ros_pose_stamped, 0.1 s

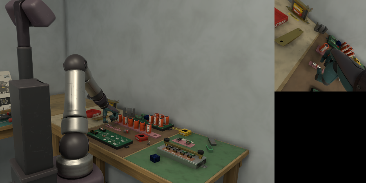R 478 408 29, 0 1 -100, 99 14 0, 11, tips 17 28 107, 17 66 108, 6 44 74, -10 40 66, -22 39 59. Base. Camera -333 -884 574, 60 77 -22, 79 -62 2
pose: {position: {x: 0.4776, y: 0.4076, z: 0.0291}, orientation: {x: -0.656, y: -0.755, z: -0.003, w: 0.003}}
gripper: {position: 0.0115}
thumb: {thumb_x: 0.0172, thumb_y: 0.0281, thumb_z: 0.1068}
index: {index_x: 0.0175, index_y: 0.0655, index_z: 0.1077}
middle: {middle_x: 0.0063, middle_y: 0.0437, middle_z: 0.0739}
ring: {ring_x: -0.0100, ring_y: 0.0400, ring_z: 0.0659}
little: {little_x: -0.0215, little_y: 0.0390, little_z: 0.0595}
base: {forward: 0.0000, left: 0.0000, turn_left: 0.000}

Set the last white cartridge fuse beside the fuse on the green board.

pose: {position: {x: 0.4803, y: 0.4092, z: 0.0261}, orientation: {x: -0.656, y: -0.755, z: -0.001, w: -0.001}}
gripper: {position: 0.0113}
thumb: {thumb_x: 0.0171, thumb_y: 0.0282, thumb_z: 0.1075}
index: {index_x: 0.0175, index_y: 0.0654, index_z: 0.1076}
middle: {middle_x: 0.0063, middle_y: 0.0440, middle_z: 0.0744}
ring: {ring_x: -0.0101, ring_y: 0.0400, ring_z: 0.0664}
little: {little_x: -0.0206, little_y: 0.0392, little_z: 0.0600}
